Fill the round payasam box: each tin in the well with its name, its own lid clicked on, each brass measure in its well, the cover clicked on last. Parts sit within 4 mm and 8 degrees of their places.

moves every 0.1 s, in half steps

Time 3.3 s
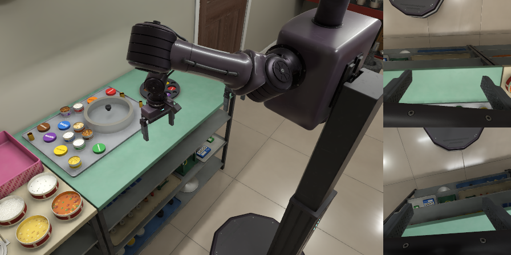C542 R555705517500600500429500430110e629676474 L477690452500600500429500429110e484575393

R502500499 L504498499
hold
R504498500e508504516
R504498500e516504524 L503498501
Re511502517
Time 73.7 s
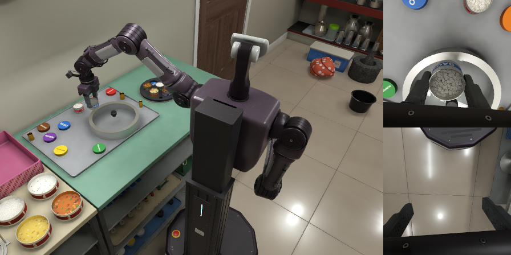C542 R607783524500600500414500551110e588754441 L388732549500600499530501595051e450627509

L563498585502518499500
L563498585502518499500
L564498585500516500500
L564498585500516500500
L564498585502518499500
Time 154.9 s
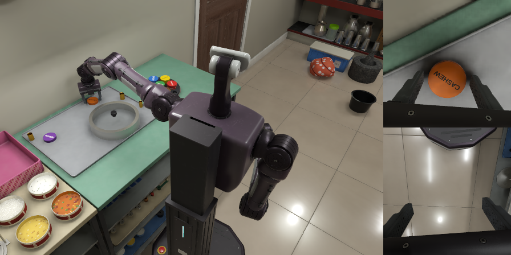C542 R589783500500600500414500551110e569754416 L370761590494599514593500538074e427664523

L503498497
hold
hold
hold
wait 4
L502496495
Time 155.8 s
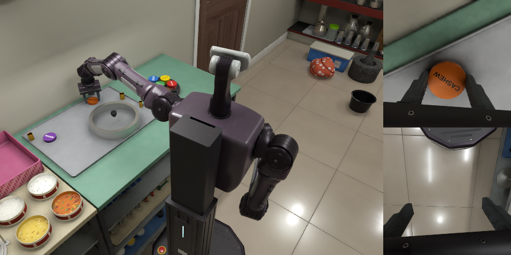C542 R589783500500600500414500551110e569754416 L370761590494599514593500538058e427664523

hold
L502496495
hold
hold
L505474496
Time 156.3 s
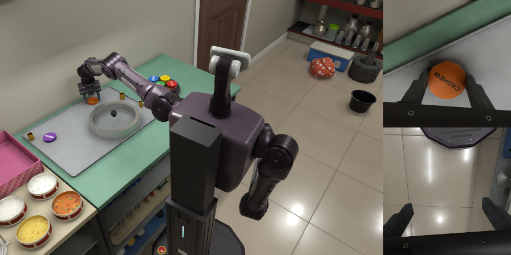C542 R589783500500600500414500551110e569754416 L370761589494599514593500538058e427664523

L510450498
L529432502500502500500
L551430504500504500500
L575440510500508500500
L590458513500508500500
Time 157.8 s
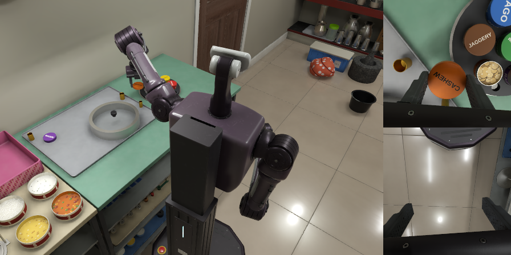C542 R589783500500600500414500551110e569754416 L436742603496599515598501518058e446635523

L593508518499508498500
L582516513500506500500
L559522508502506499500
L531524503
L510516498
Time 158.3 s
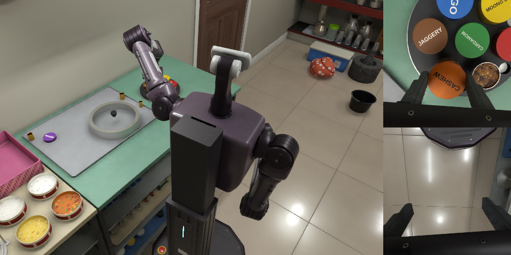C542 R589784500500600500414500551110e569754416 L455747607498599515599500512058e451637529

hold
hold
L501496497
hold
hold
L499498498
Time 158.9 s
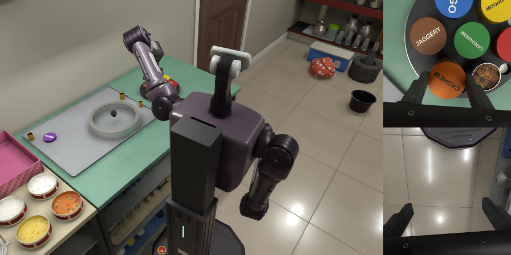C542 R589784500500600500414500551110e569754416 L455748607498599516599500512058e451637530

L500498500
L500498500
hold
hold
L499502498
L500508500
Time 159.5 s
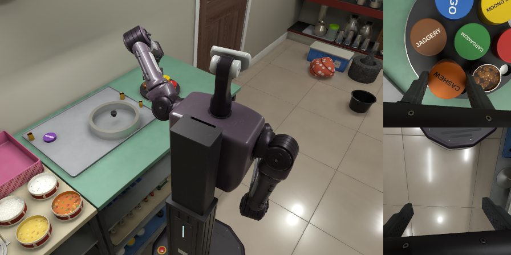C542 R589783500500600500414500551110e569754416 L455749607498599516599500512058e451638530

L500508500
L501506497
L501510497
L500512496
hold
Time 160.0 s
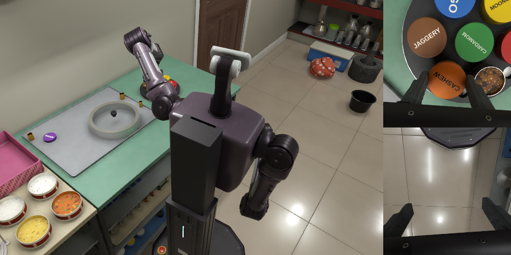C542 R589783500500600500414500551110e569754416 L455752608498599516599500512058e451640531

L501500497
hold
hold
L499506498
L499516498
L499524498
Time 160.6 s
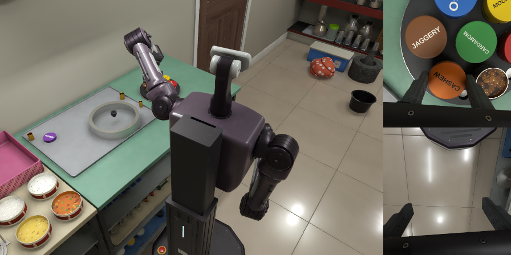C542 R589783500500600500414500551110e569754416 L455754608498599515599500512058e451641532

L500530500
L500532500
L500530500
L499518498
L499506496497500499510
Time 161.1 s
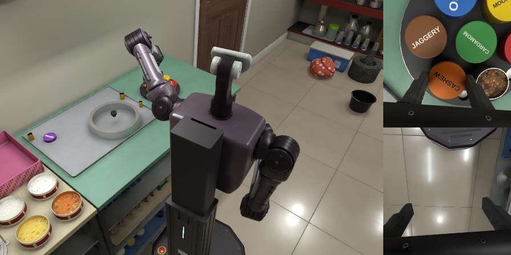C542 R589784499500600500414500551110e570754416 L455754608498599517599500513058e451642533

L499504496497500499506
hold
L501504497
L501496497
hold
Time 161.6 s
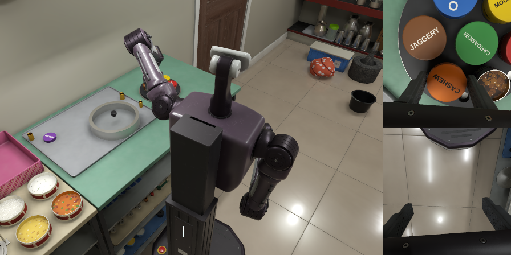C542 R589783500500600500414500551110e569754416 L455755608498599515599500512064e451642533

hold
hold
hold
hold
hold
L501474497
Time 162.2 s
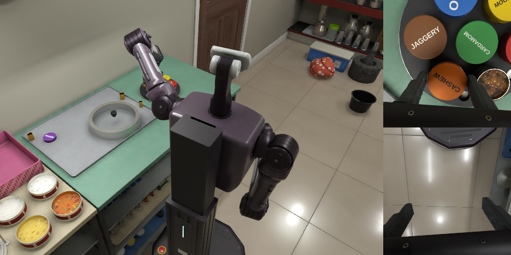C542 R589783500500600500414500551110e569754416 L455755608498599515599500512064e451641533

L498448494
L488426485500498500500
L473418474498494501512
L449436457498490501500
L428464442498486501500
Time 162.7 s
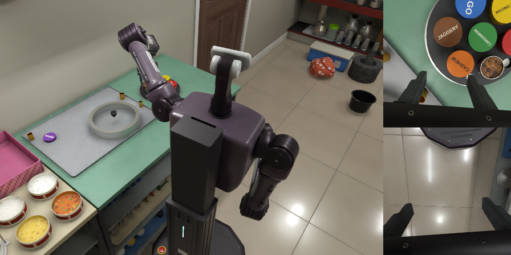C542 R589784500500600500414500551110e569754416 L447737601497599515598500518065e448632522

L417486435496482500500
L417496433496482500500
L419500433497482499500
L418498431497482499500
L418498431496482500500
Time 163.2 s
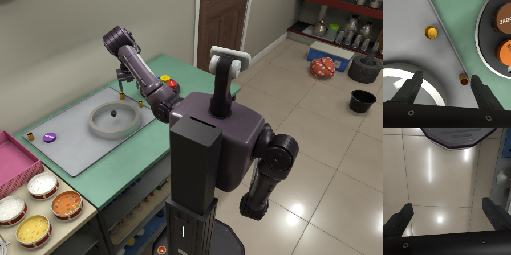C542 R589783500500600500414500551110e569754416 L426736585497599512594499533076e438629508

L416498432496482500500
L417498433497484499500
L419498433497484499500
L419498433496482500500
L419498433496482500500
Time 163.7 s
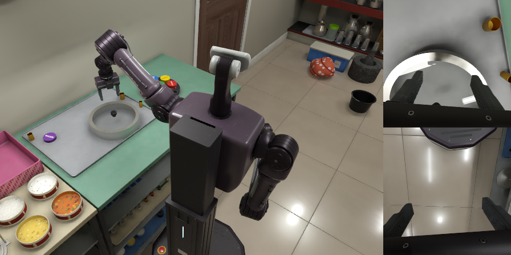C542 R589783500500600500414500551110e569754416 L400736565496600507586500550076e433628498

L417498433498482501500
L417498433498482501500
L417496433497482499500
L419498433497484497500
L419498433497484499500
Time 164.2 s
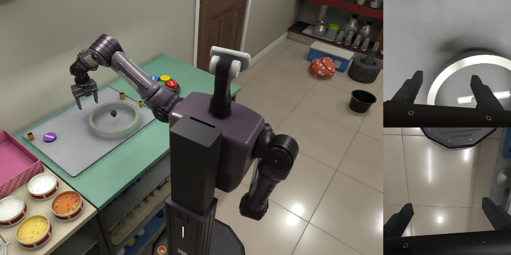C542 R589783500500600500414500551110e569754416 L377736546497600504577500564076e430630492

L419498433497482499500
L419498433497482499500
L419500433497482499500
L419498433497482499500
L419500433499482498500
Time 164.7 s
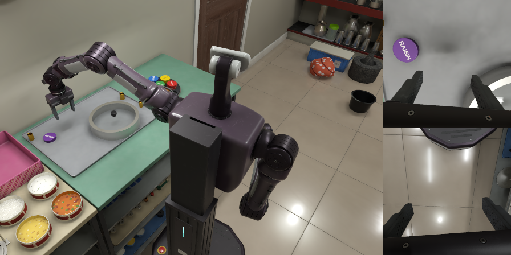C542 R589783500500600500414500551110e569754416 L354736528499600501565500576076e424636490

L419504433499484498500
L422512436497484499500
L437536447497486499500
L455558461500490500500
L475556480
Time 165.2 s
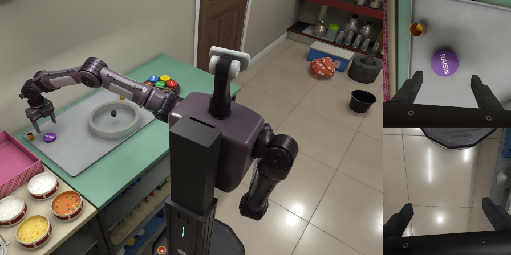C542 R589783500500600500414500551110e569754417 L337744515501600500555499584076e415652491

L493542492498498501500
L501520497
hold
L501498497501500502500
hold
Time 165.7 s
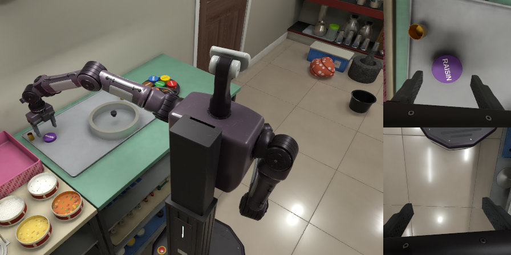C542 R589783500500600500414500551110e569754416 L336750514500600500554500584076e414657491

hold
hold
hold
L503498497
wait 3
L501520497
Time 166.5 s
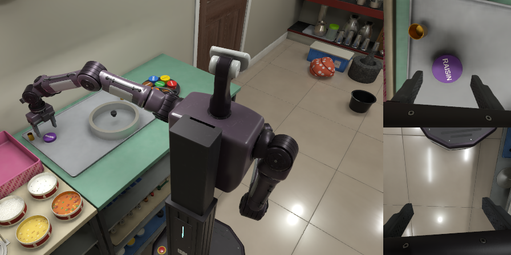C542 R589783500500600500414500551110e569754417 L336750514500600500554500584076e414656491

L501542497
L502550499
L502542499500500500472
L502526499
L501508497
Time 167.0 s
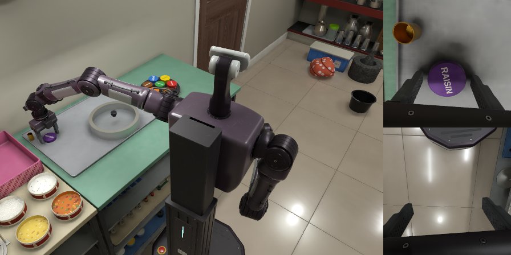C542 R589783500500600500414500551110e569754417 L336761514500600500554500584073e412664492

hold
hold
L501498497
hold
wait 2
L503474497
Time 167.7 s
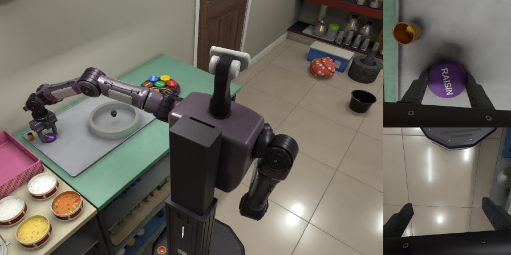C542 R589783500500600500414500551110e569754417 L336761514500600500554500584058e412664492

L506448500
L517424506
L532414518502502499500
L551420532502504499500
L569436546499506498500
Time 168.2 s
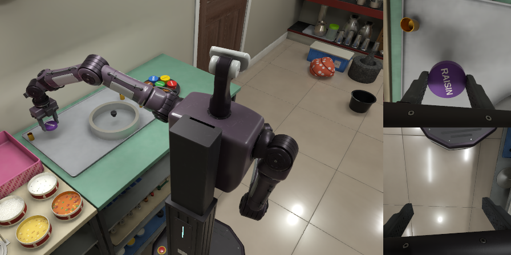C542 R589783500500600500414500551110e569754416 L343743518500600500556500583058e418647490

L581458555499506498500
L587476559500506500500
L589488558500506500500
L589494558501506497500
L589498558501506497500
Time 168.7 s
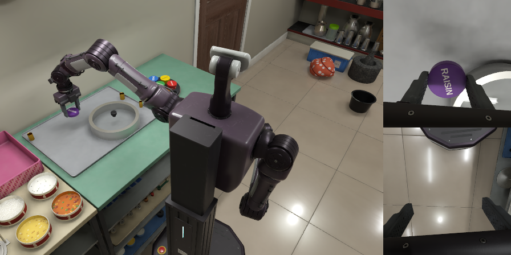C542 R589784500500600500414500551110e569754417 L366736535500600500561500580058e426633491

L589498558500506500500
L589498558500506500500
L589498558502508499500
L589498560502508499500
L589498558500506500500
